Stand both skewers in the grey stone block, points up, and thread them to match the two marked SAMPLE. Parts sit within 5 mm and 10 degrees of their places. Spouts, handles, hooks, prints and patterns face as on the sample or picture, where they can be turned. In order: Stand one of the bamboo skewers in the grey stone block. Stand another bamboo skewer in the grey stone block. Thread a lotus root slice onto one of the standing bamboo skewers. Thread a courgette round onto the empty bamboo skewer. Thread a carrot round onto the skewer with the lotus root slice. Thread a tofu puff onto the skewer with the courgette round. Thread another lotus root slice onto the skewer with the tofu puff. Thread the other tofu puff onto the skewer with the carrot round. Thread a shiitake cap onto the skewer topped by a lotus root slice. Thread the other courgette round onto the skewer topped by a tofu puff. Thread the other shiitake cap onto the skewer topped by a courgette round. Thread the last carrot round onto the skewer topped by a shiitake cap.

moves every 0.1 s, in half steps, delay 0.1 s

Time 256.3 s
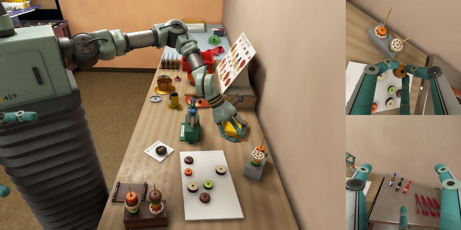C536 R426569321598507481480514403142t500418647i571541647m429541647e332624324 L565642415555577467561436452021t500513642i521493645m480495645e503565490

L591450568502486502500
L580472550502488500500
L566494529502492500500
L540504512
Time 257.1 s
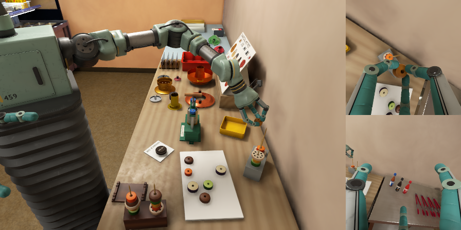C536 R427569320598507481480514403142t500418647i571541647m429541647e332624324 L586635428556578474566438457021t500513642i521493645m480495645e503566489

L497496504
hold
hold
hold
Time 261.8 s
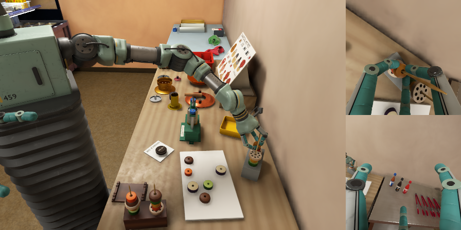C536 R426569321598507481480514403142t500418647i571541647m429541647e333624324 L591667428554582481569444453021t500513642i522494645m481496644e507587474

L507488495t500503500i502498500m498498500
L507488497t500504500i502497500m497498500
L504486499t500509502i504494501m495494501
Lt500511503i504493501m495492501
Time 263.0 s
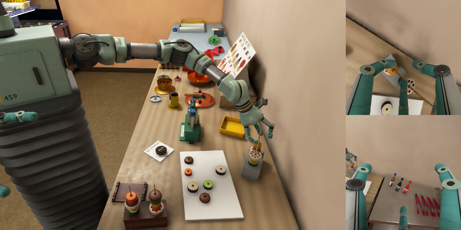C536 R426569321598507481480514403142t500418647i571541647m429541647e332624324 L593653426554582481568444453047t500531646i527485647m472485647e507580477

L474400499
L444416493502494498500
L412440483505492497500
L383474473505488495500
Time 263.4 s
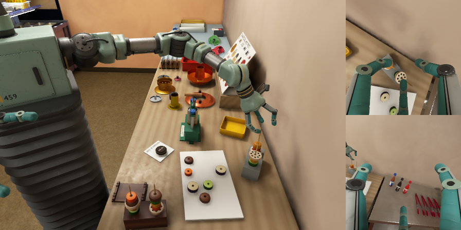C536 R426569321598507481480514403142t500418647i571541647m429541647e332624324 L590638426554582481569444454058t500537646i532482647m468482647e506573483

L368506466505484493500
L364534464505484493500
L369552462503482493500
L374566467503484494500
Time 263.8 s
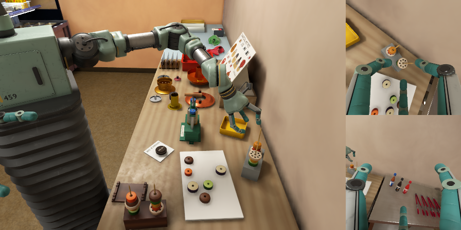C536 R426569321598507481480514403142t500418647i571541647m429541647e332624324 L571636421558581488570443457058t500537646i532482647m468482647e504568487

L379576472499482494500
L381582483497484493500
L381588493493484493500
L382586508491486492500
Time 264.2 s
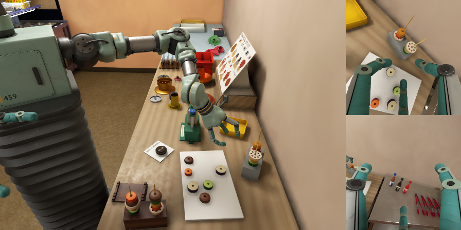C536 R426569320598507481480514403142t500418647i571541647m429541647e333624324 L552648417562578495572441462058t500537646i532482647m468482647e505574484

L382584520487488493500
L381578534485490495500
L381574544483492495500
L386572551481492494500
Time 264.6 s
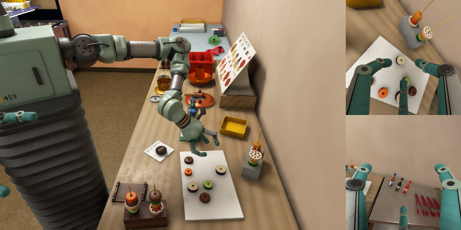C536 R426569321598507481480514403142t500418647i571541647m429541647e333624324 L534662419565576495571436471058t500537646i532482647m468482647e506581482

L398570552481494494500
L424568544485494495500
L455566532488496498500
L482552519492498498500e496532491
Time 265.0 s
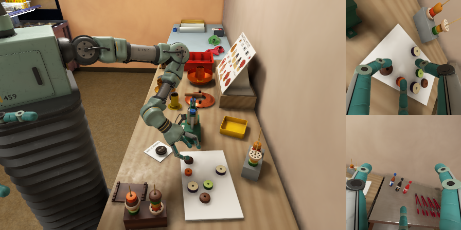C536 R426569321598507481480514403142t500418647i571541647m429541647e333624324 L518673426568573489570432480058t500537646i532482647m468482647e504588482

L496532509
L500512502
hold
hold
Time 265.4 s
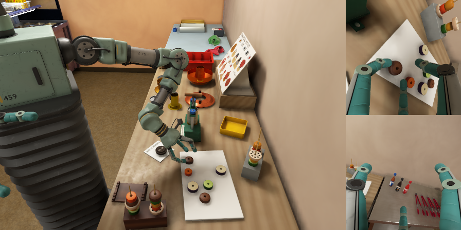C536 R426569321598507481480514403142t500418647i571541647m429541647e333624324 L516680428568572488570431483058t500537646i532482647m468482647e503592481

hold
L511508498
L522518494502498498500
L524530494
L515532497
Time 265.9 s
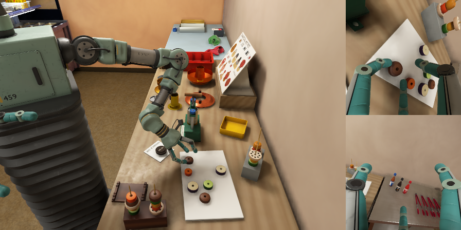C536 R426569321598507481480514403142t500418647i571541647m429541647e333624324 L517682428568572488570431483058t500537646i532482647m468482647e504593481

L504524499500500500500
hold
hold
Lt500496500i496502500m503501500
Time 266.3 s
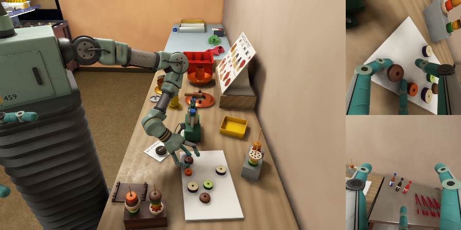C536 R426569320598507481480514403142t500418647i571541647m429541647e333624324 L520686427569572489570431483058t500537646i532482647m468482646e503596479

Lt500489500i490506500m510505500
Lt500489500i490506500m510505500
Lt500489500i489506500m510505500
Lt500501500i497501499m502500499
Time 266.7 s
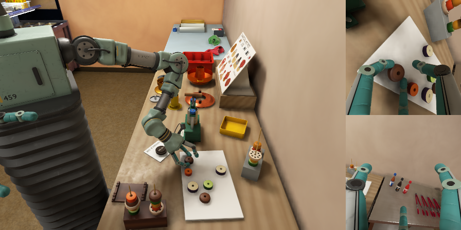C536 R426569321598507481480514403142t500418647i571541647m429541647e333624324 L519686427569572489570431483044t500529646i526485647m473485647e503596479

Lt500499499i492503497m507503497
Lt500495497i486506493m514506494
Lt500489495i482509491m518509492
hold
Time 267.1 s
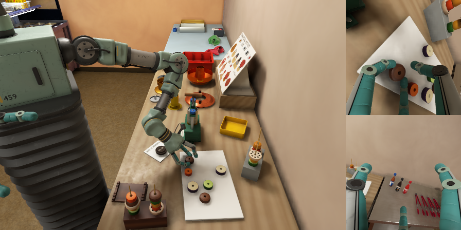C536 R426569321598507481480514403142t500418647i571541647m429541647e333624324 L519686427569572489570431483038t500525645i525488647m474488646e503596479

hold
Lt500499500i484503494
hold
hold
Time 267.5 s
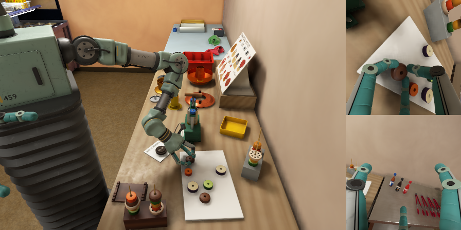C536 R426569321598507481480514403142t500418647i571541647m429541647e333624324 L520686427569572489570431483029t500517642i523494644m475492645e503596479

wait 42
L500482500
L502464498
L513440494
L526424491502500502500
L548410483
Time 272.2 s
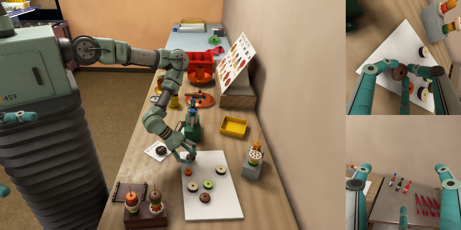C536 R426569321598507481480514403142t500418647i571541647m429541647e333624324 L521681427569572489570431483029t500517642i523494644m475492645e504593480

L566404476501500504500
L581400471501500504500
L590402468501502506500
L594402467501502506500
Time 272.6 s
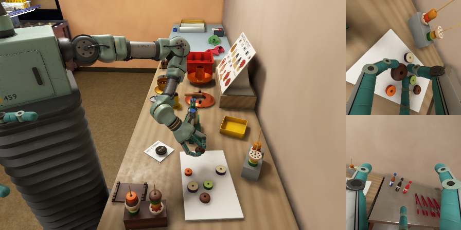C536 R426569321598507481480514403142t500418647i571541647m429541647e333624324 L531667423567574489571432482029t500517642i523494644m475492645e505582483

L596402468501502506500
L596402466501500506500
L596402466501500506500
L596404466501500506500
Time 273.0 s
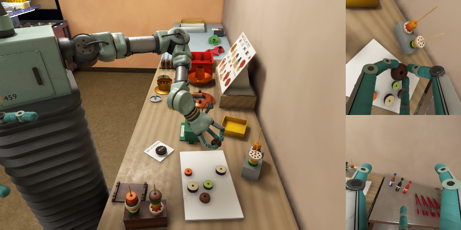C536 R426569321598507481480514403142t500418647i571541647m429541647e333624324 L547652418564576490574435481029t500517642i523494644m475492645e505573486

L596406466501502506500
L594418467
L590434468499502504500
L578462474
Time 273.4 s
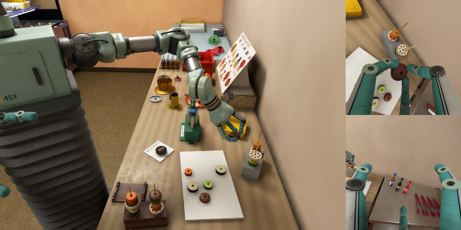C536 R426569321598507481480514403142t500418647i571541647m429541647e333624324 L562638412561578490576438480029t500517642i523494644m475492645e505572484

L565486480500500502500
L541500490
hold
hold
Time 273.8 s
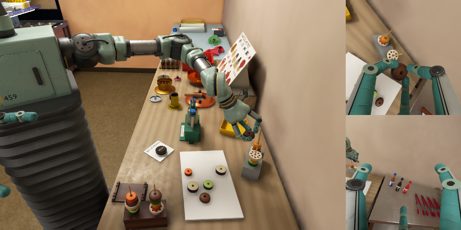C536 R426569320598507481480514403142t500418647i571541647m429541647e333624324 L573636409560579490577439480029t500517642i523494644m475492645e507576479

hold
hold
hold
hold
hold
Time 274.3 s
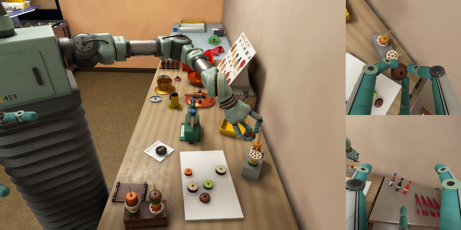C536 R426569321598507481480514403142t500418647i571541647m429541647e332624324 L573636409560579490577439480029t500517642i523494644m475492645e507577478

hold
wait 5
L513496505
L529496508
L543498510
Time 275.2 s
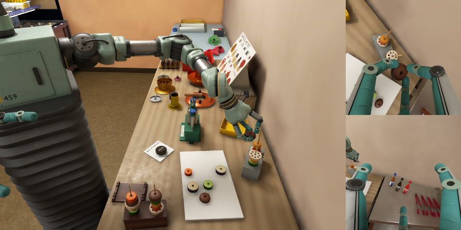C536 R426569321598507481480514403142t500418647i571541647m429541647e333624324 L574636409560579490577439480029t500517642i523494644m475492645e507577478

L547500511
L545504511
L539510510
L525516507
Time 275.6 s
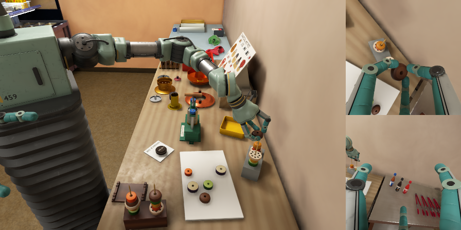C536 R426569321598507481480514403142t500418647i571541647m429541647e333624324 L582637411560579490577439480029t500517642i523494644m475492645e508579476

L513518507
L501520504
L498518502
L496516501
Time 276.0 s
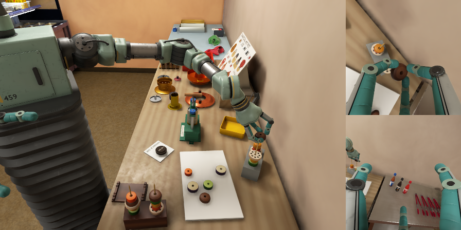C536 R426569321598507481480514403142t500418647i571541647m429541647e333624324 L585641412560579490577439480029t500517642i523494644m475492645e508580475

L496516501
L498516502
L498518502
hold
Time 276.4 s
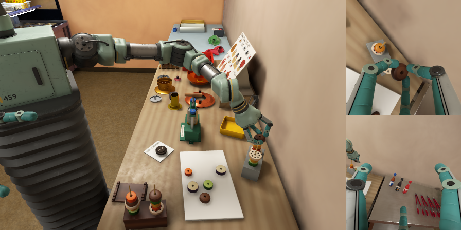C536 R426569321598507481480514403142t500418647i571541647m429541647e333624324 L584643412560579489577439480028t500517642i523495644m475493644e508581474

L498508502
hold
hold
hold
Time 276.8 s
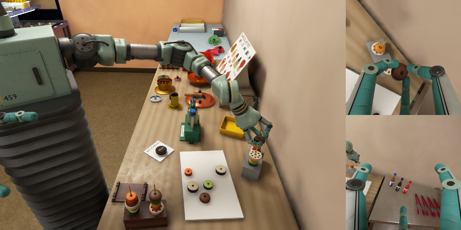C536 R426569321598507481480514403142t500418647i571541647m429541647e333624324 L585645412560579489577439480028t500517642i523495644m476493644e508582474

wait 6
L498506502
L496518501
L496532501502500500500
L494544499506500501500
L494554499508500502500
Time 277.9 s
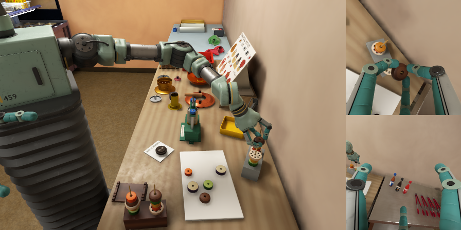C536 R426569321598507481480514403142t500418647i571541647m429541647e333624324 L584647412560579489577439481028t500517642i524495644m476494644e508583474

L494560499510500502500
L496558499510500502500
L496552499e502526468
L498542500506500501500
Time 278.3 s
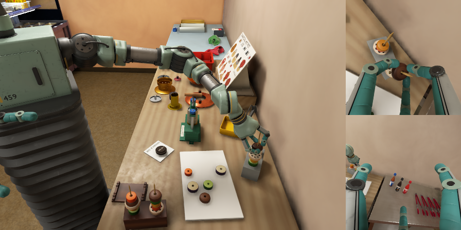C536 R426569320598507481480514403142t500418647i571541647m429541647e333624324 L584655412560580493577441478028t500517642i523495644m476495644e508587470

L498532502
L498524502
L498520502
L496514501
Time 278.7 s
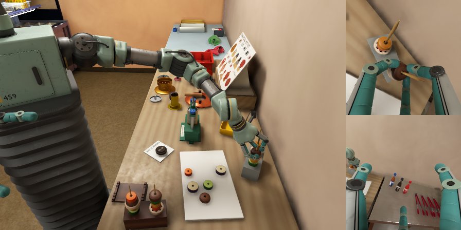C536 R426569320598507481480514403142t500418647i571541647m429541647e333624324 L584661411559581495578442476028t500517642i523495644m476495644e508590467

hold
hold
L498502502
hold
